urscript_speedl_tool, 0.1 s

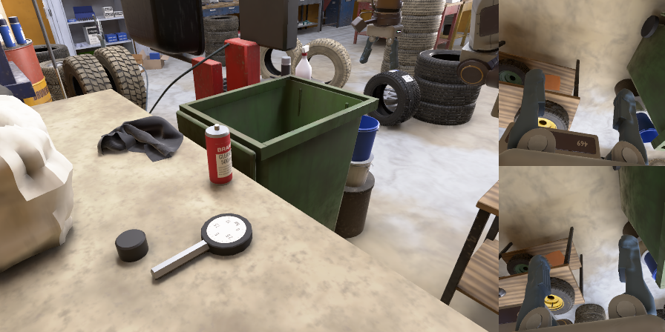R 331 218 872, 0 100 0, -64 0 77, 72. L 539 222 581, 0 100 0, -64 0 77, 72. Base. Camera 527, -1 52 86, 100 2 0

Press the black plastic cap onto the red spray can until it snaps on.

speedl(in_tool([0.000, 0.000, 0.000, 0.00, 0.00, 0.00]), a=5) # right
rq_move(0) # right
speedl(in_tool([0.000, 0.000, 0.000, 0.00, 0.00, 0.00]), a=5) # left
rq_move(0) # left
set_base([0.032, -0.044, 0.10])
